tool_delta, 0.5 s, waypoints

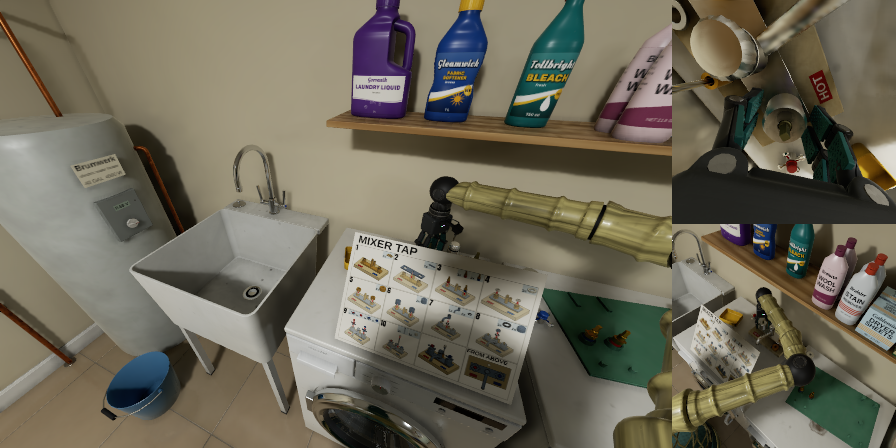R 334 546 650, 1 100 -1, -91 0 -40, 62. Base. Camera 1477, 0 56 83, 100 0 0

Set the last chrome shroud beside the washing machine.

R500500505500500500476 B500500500
